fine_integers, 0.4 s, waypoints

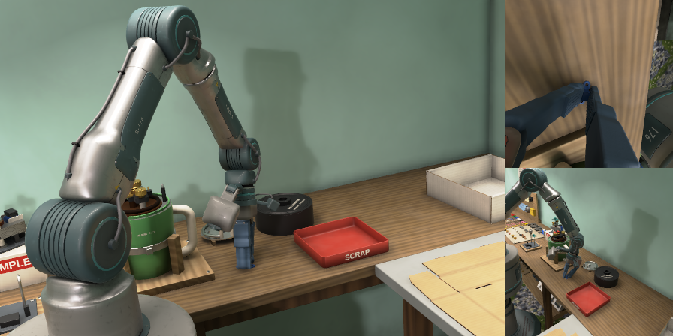R 465 -167 12, -28 1 -96, -96 3 28, 11. Camera -866 -457 681, 93 17 -31, 15 -98 -10
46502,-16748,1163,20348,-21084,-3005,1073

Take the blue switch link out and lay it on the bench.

46436,-16722,1032,20341,-21083,-3007,2598
